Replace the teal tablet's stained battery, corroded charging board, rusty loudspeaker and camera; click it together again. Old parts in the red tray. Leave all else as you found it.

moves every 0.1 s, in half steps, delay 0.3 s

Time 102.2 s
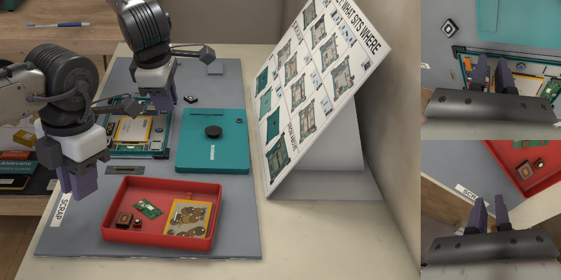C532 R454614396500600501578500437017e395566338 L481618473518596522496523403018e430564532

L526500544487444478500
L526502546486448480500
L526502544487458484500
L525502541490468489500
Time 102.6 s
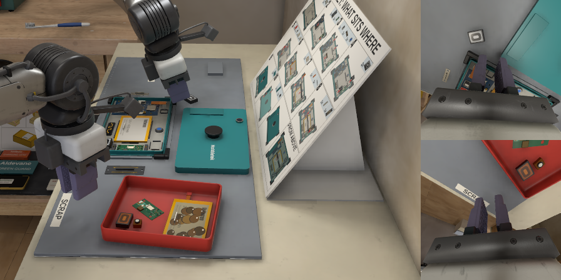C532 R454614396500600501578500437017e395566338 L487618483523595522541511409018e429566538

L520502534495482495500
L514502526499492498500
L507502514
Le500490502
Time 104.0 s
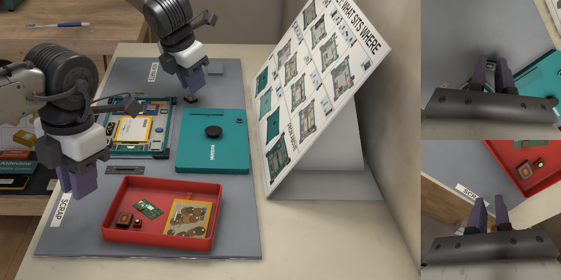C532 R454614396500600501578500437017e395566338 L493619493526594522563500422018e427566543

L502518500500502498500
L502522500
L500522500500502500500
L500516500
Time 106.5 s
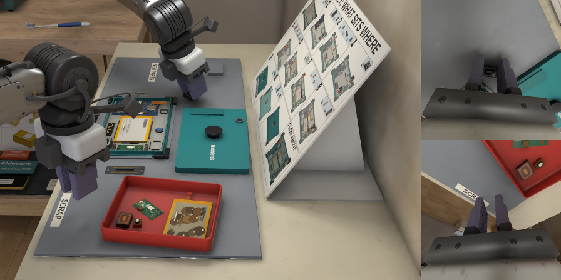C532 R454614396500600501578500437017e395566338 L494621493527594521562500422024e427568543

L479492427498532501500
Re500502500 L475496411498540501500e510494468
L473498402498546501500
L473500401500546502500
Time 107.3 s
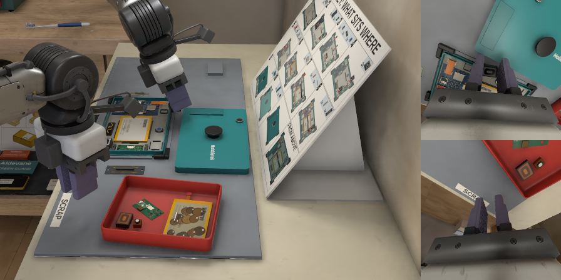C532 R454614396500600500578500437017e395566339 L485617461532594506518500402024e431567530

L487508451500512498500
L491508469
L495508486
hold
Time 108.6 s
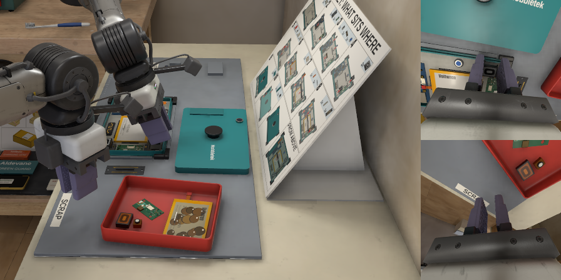C532 R454614396500600501578500437017e395567338 L480621444534594499499499400024e432569520

L500506500
L500506500
hold
hold
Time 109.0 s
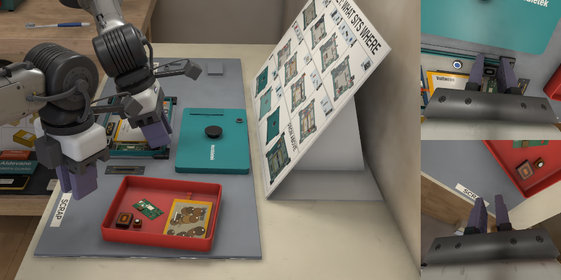C532 R454614396500600501578500437017e395567338 L480623444534594499499499400024e432570520

hold
hold
L500500500500500500510
L500500500500502500505
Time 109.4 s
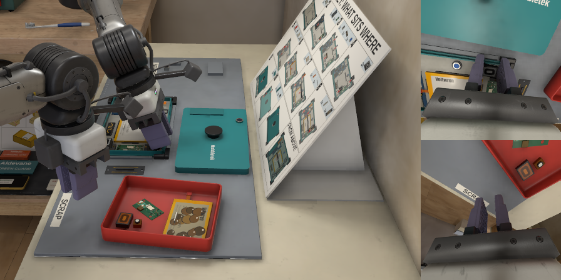C532 R454614396500600501578500437017e395567338 L480623444534594499499499400024e432570520

hold
L500500500500500500500
hold
hold
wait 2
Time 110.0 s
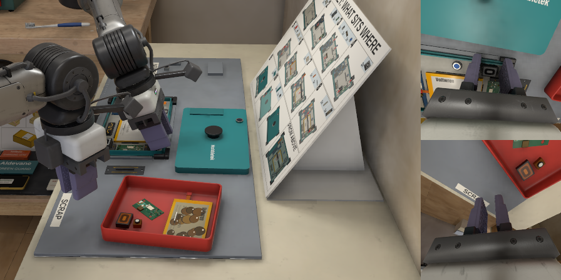C532 R454614396500600501578500437017e395567338 L480623444534594499499499400029e432570520

L500496500
L500490500
L500484500
L500482502
L500480510
L499482522
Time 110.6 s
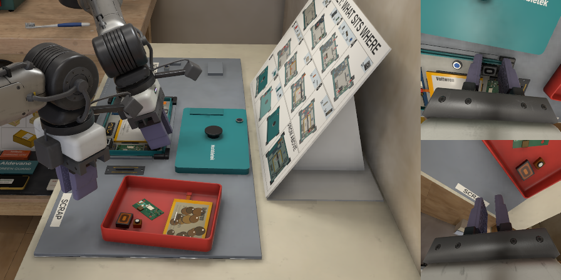C532 R454614396500600501578500437017e395567338 L480622444534594499499499400029e432569520

L499486545500498500500
L500492566
L499496584500498500500e486488573
Re500492500 L499500597
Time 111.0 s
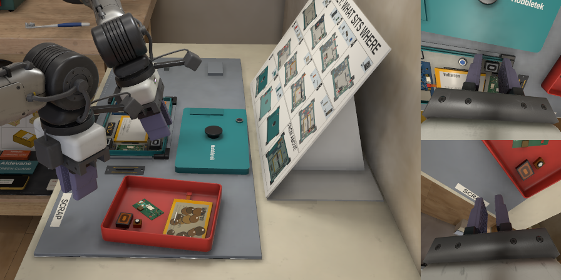C532 R454614396500600501578500437017e395567338 L480618448534594499499499400029e432567525

L497500602500498500500
L499502605500496500500
L499504605
L499500605502498500500
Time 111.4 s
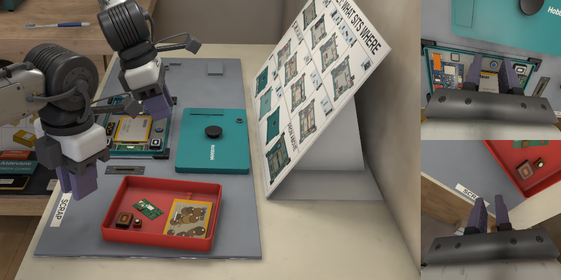C532 R454614396500600501578500437017e395565338 L479617466534594499500499400029e427565542

L499500605502498500500
L499500603500496500500
L499502603
L497502602500498500500e453494563
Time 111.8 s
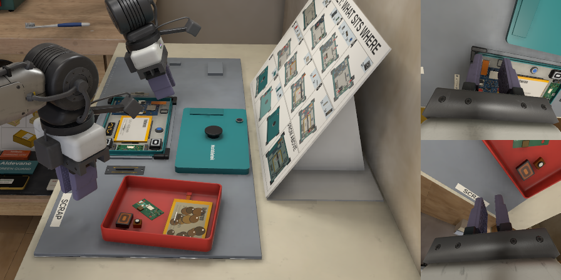C532 R454614396500600501578500437017e395566338 L479617489534594501502500400029e419566559

L497502602
L498500598500498500500
L499502588
L500504574500498500500
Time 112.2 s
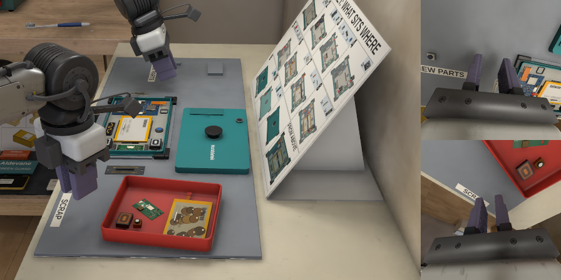C532 R454614396500600501578500437017e395566338 L479618513534594501504499400029e408566573

L499504553
L500502535
L500502516
hold
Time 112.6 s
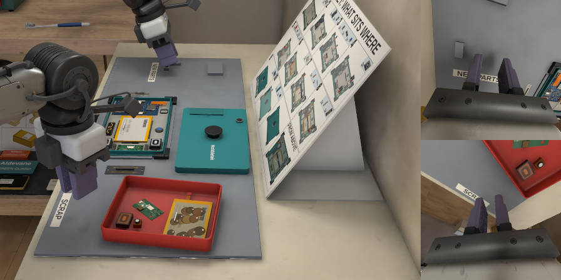C532 R454614396500600501578500437017e395566338 L478618528534594501505499400029e400567581

hold
hold
hold
L500508500502502500490
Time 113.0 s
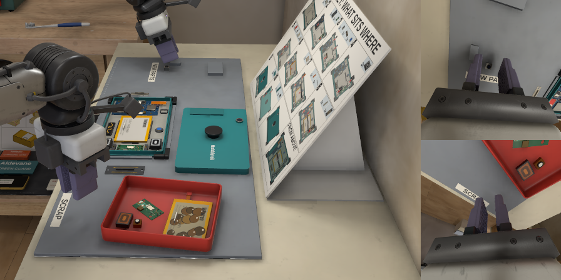C532 R454614396500600501578500437017e395566338 L478619532534594501505499400029e399567582

L500516500502504500500
L500522500500504500500
L500522500500504500500
L500516500
L500510500
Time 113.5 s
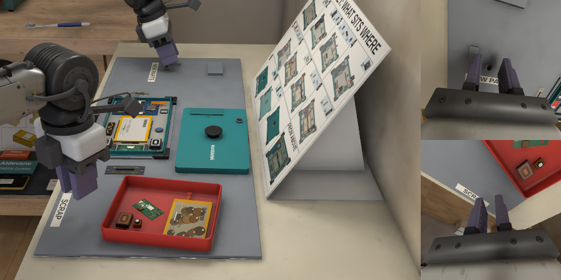C532 R454614396500600500578500437017e395566338 L478621531534594501503500400029e399568582

hold
L500502500
Le502490499
hold
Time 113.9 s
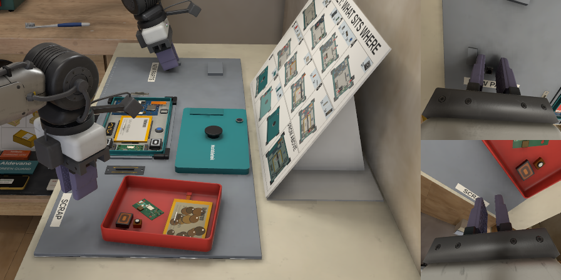C532 R454614396500600501578500437017e395566338 L478624532534594501502500400019e400569582

hold
hold
hold
L500500500500500500480
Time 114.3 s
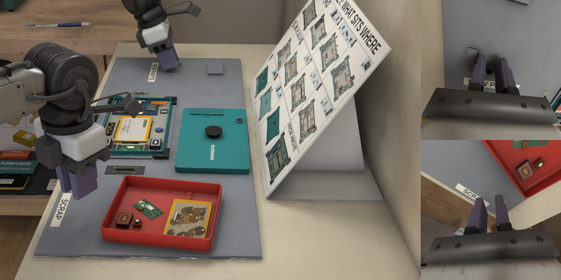C532 R454614396500600501578500437017e395566338 L478624531534594501502500400019e400567582

hold
hold
hold
hold
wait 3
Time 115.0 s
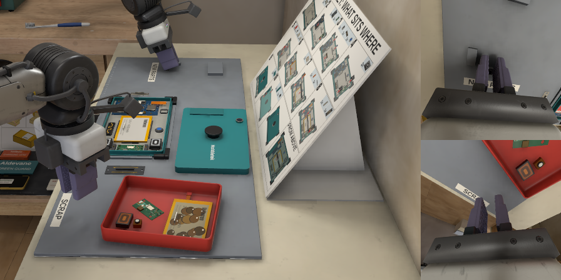C532 R454614396500600501578500437017e395566338 L478624531534594501502500400011e400567582

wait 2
L500496500
L500490500
L500484500
L500482498
L500480490
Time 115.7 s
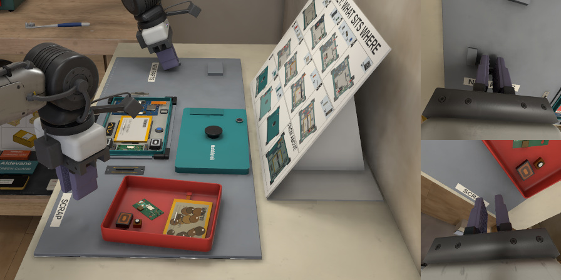C532 R454614396500600501578500437017e395566338 L478623531534594501502500400010e400567582

L501478478
L502480457
L503484437
L505492415500502500500
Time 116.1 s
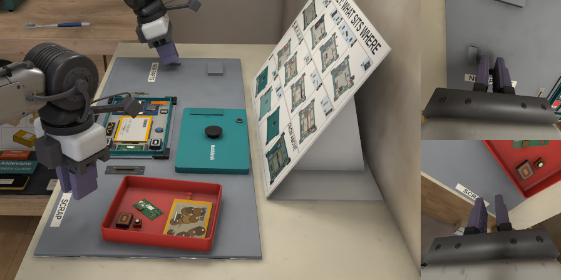C532 R454614396500600501578500437017e395566338 L478619529534594501502500400010e401566581

L505498398
L504500392500502500500
L506500392500502500500e554494433
L506502394
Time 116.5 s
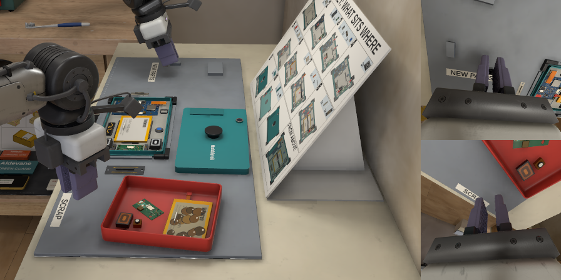C532 R454614396500600500578500437017e395566338 L479617515534594501501500400010e409566573

L505502398498502500500
L504508410
L504510425500502500500
L503510447500502500500
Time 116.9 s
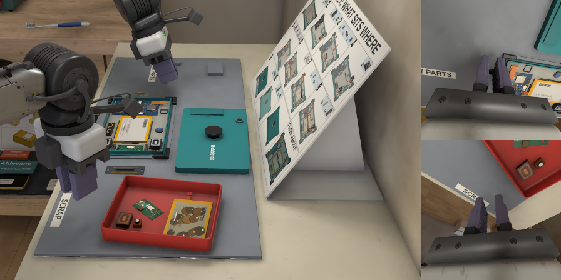C532 R454614396500600500578500437017e395566338 L480617492534594501500501400010e420566558

L500510465
L500508485
hold
hold
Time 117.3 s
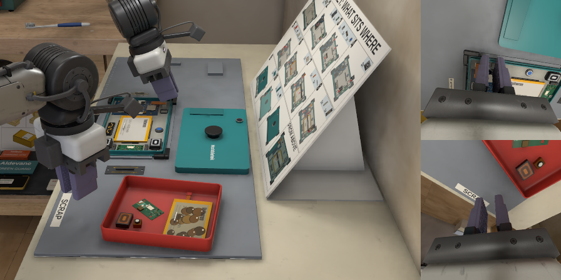C532 R454614396500600500578500437017e395566338 L481619478534594500499500400010e425568548

hold
hold
L500504498
L502508499
L502512500
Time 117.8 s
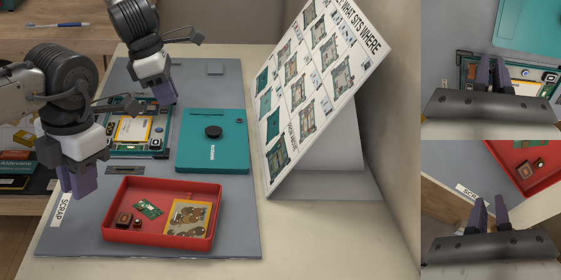C532 R454614396500600501578500437017e395566338 L481620477534594500499500400010e425568548

L500510500
L500508500500500498500e500496500
L500508500
L500506500
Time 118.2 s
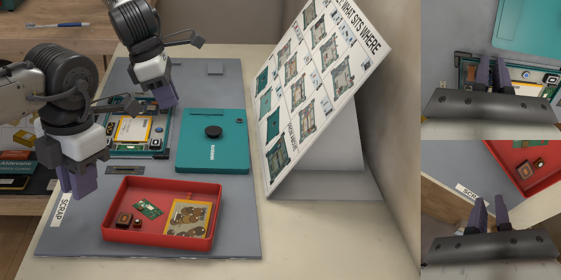C532 R454614396500600501578500437017e395566338 L481622477534594500499500400010e425569548

L500506500
hold
hold
L500500500500500500510
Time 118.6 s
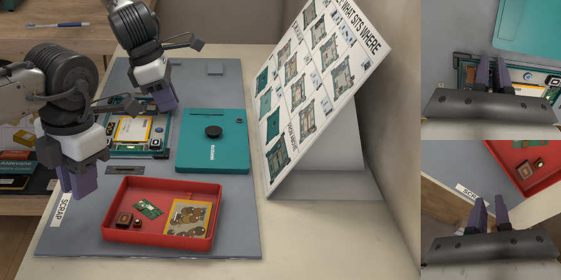C532 R454614396500600501578500437017e395566338 L481623477535594500499500400010e425569547

R499500504 L500500500500500500506
R498500518500494500500
R494502540498486500500
R490504564498478500500
R485506583500472500500 L500498502
R483506599500468500500e533500556 L500494502
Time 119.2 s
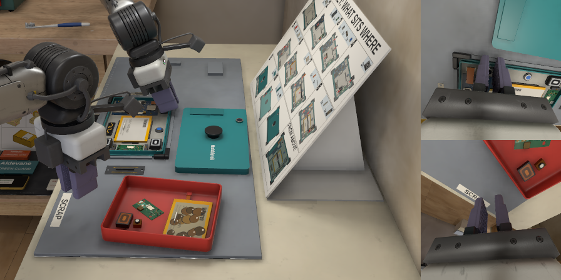C532 R453614398500600500580500440017e397566341 L481623477535594500499500400012e425569547

R482506605500464502500e537500567 L500490500
R482504607500464502500e535500573 L500484500
R481506609500464500500e534502577 L497480503
R483506609500464498500 L490480514500500502500
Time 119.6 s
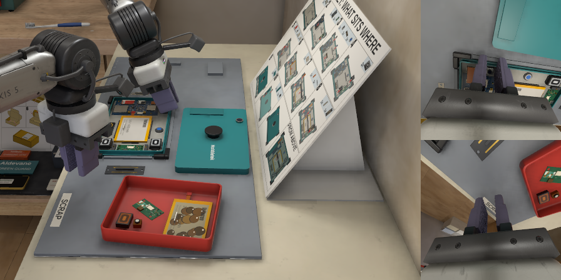C532 R450615417501600500591499458017e404566352 L481622477535594500499500400016e425568547

R482510607500466500500 L481488528501500504500
R483508601500472500500 L468488546501500504500
R486516589500478500500 L458498562500500506500e466494564
R487516569502486500500 L454504569499500506500e460492568
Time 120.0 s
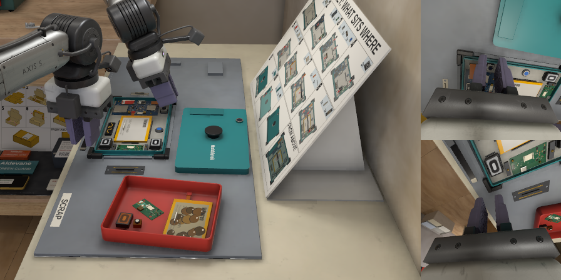C532 R447616440500600499599499484017e410567369 L480619479534594500499500400016e424567551

R490516547502492500500 L455508565499500504500
R497512522500496500500 L463512550
L475506533500500502500
L489504518
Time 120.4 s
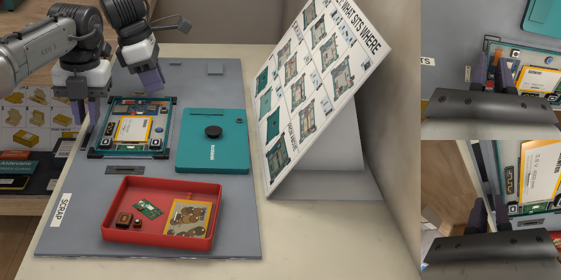C532 R443620458500600500600500499017e413570382 L470619493530595500499500400016e416566564

hold
hold
hold
hold
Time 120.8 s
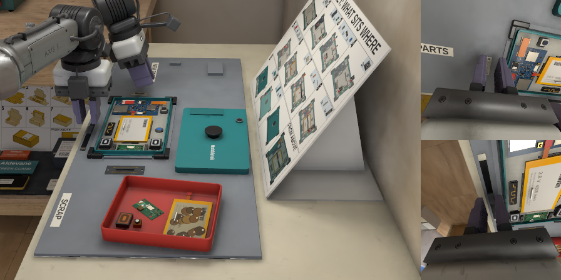C532 R443620459500600500600500499017e413570383 L466620498530595499499500400016e412566569

R500508500 L498508500500500500492
R498518500 L498518500
R498522500 L498524501
R498522500 L498522501
R500516500 L498516500500502500500
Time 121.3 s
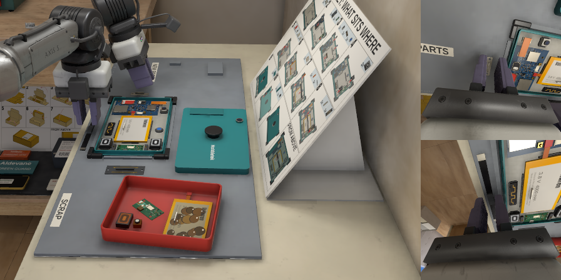C532 R443622459500600499600500499017e413571383 L466621498530595499499500400012e412567569

R502510500 L500510500
hold
R500502500
L500500500
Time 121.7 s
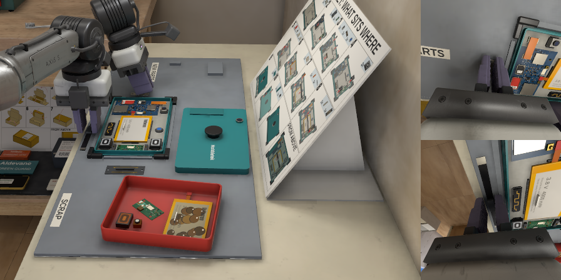C532 R443626459500600500600500499017e413573383 L466625498530595499498500400007e412569569

hold
R500500498500500500483 L500500500500500500493
hold
R500500500
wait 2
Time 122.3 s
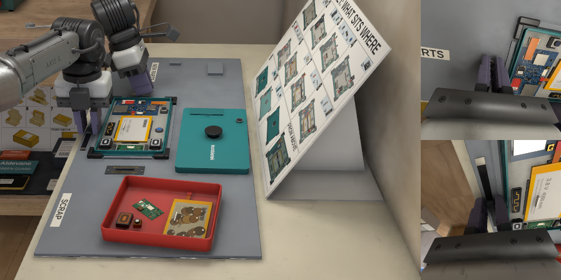C532 R443626458500600500600500499017e413573383 L466625498530595499498500400007e412569569

hold
hold
hold
R500496500
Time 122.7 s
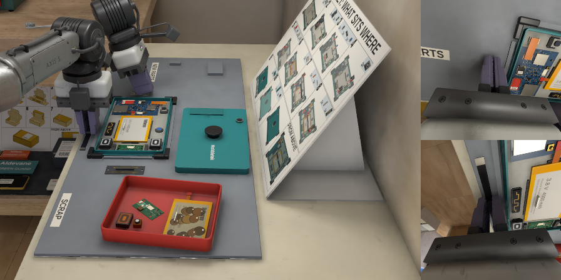C532 R443626458500600500600500499009e413573383 L466625498530596499498500400001e412569569

R500490500
R500484500
R502480500
R510478500
R525478500
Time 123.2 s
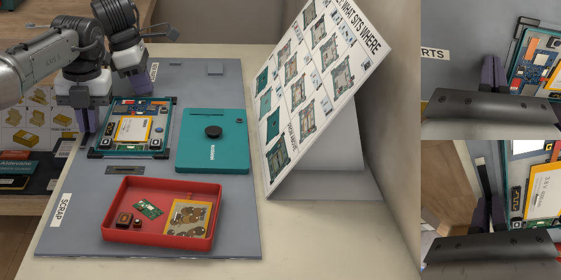C532 R443624458500600500600500499009e413572383 L466625498530595499498500400001e412569569

R546482499
R562488499
R572498501e501492535
R572506501
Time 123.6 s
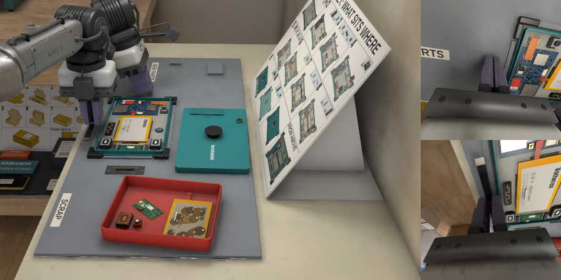C532 R450619458500600500600500499009e413570385 L466625498530596499498500400001e412569569

R560508501
R539510500
R519506499
hold
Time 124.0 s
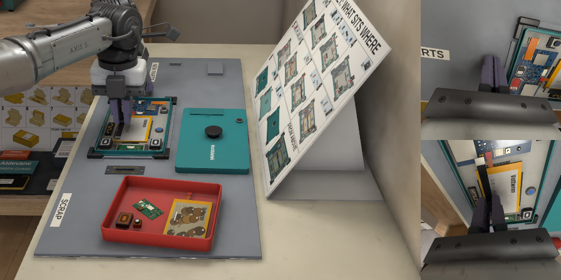C532 R463620458500600500600500499009e414570394 L466625498530595499498500400001e412569569

hold
hold
hold
R502506500
R502512500
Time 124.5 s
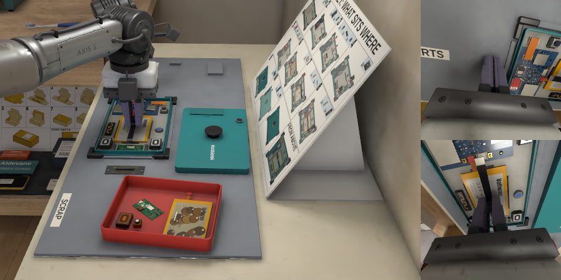C532 R465621458500600500600500499009e414570395 L466625498530595499498500400001e412569569

R501514502
R500512502
R500512500
R500510500
R500508500
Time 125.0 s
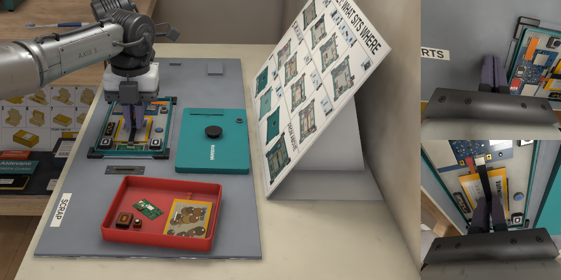C532 R466623458500600500600500499009e413572396 L466625498530595499498500400001e412569569

R500510500
R500514500
R500516500
hold
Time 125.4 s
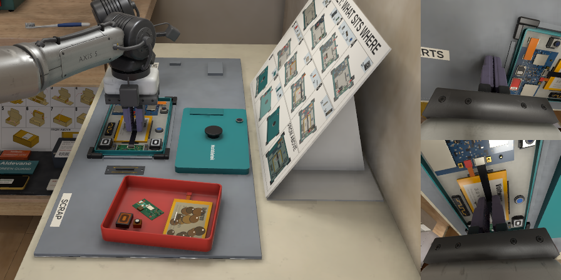C532 R466624458500600500600500499009e413572396 L466625498530595499498500400001e412569569

R500514500
R500508500
R500502500
R500500500
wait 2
R500500500500502500510
R500500500500502500507
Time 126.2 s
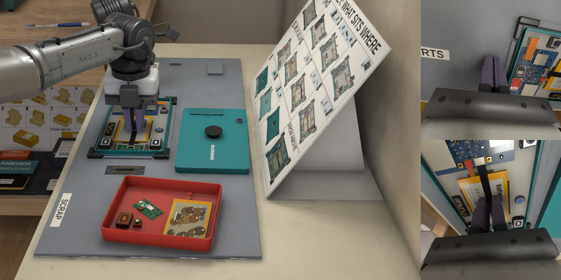C532 R466624458500600500600500499009e413572396 L466625498530596499498500400001e412569569

hold
hold
hold
hold
R500496500
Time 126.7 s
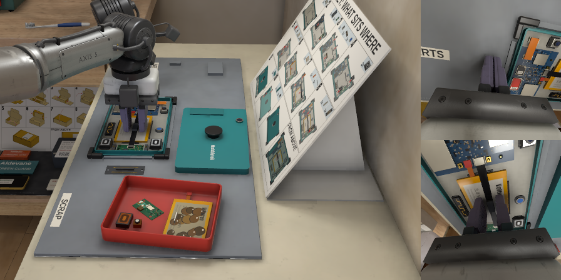C532 R466624458500600500600500499016e413572396 L466625498530595499498500400001e412569569

R500490500
R500484500 L500496500
R500480500 L500492500
R501478496500504500500 L500488500
R500478492500512500500 L500484498
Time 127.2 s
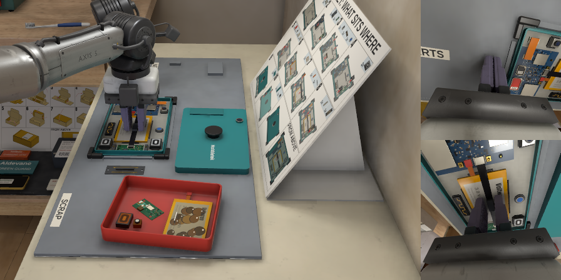C532 R466623458500600500600500498016e413571396 L466625498530596499498500400001e412569569

R500482484500526500500e500486484 L501480496
R500486475500540500500e501486478 L500478490
R502494468500554500500e500490469 L502480476
R499498463500564500500 L502486457e525494467
